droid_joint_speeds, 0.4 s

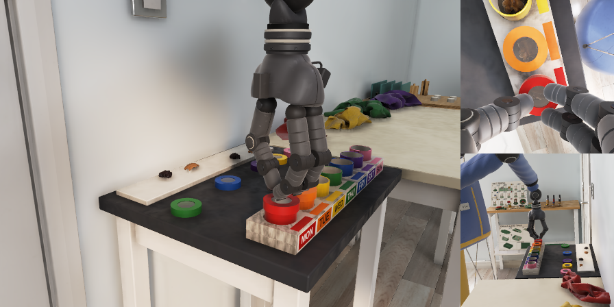R joints 115 -1 -107 117 -64 14 24, 509 193 86, 0 0 -100, -100 -5 0, 9, tips 0 -16 175, 15 16 177, -15 15 177. Torso joints 567. Camera 122 525 274, 81 -51 -28, -53 -85 1

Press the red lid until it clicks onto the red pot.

[-0.02, 0.00, -0.01, 0.00, 0.00, -0.03, 0.00, 0.92, 0.000, -0.017, 0.008, 0.000, 0.013, 0.008, 0.000, 0.012, 0.008, 0.000]
